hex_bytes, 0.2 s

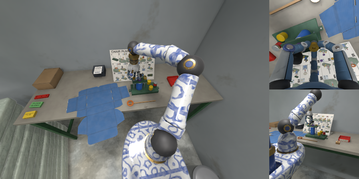R -5 513 529, 0 100 1, -76 0 65, 21, tips 0 -19 146, 16 9 146, -16 9 146. Base. Head -10 51. Camera 679, 0 78 62, 100 0 0

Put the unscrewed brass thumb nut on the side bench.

8088067D88027FF6FFF428008267F47E77F37F38197F17F3800800800800800
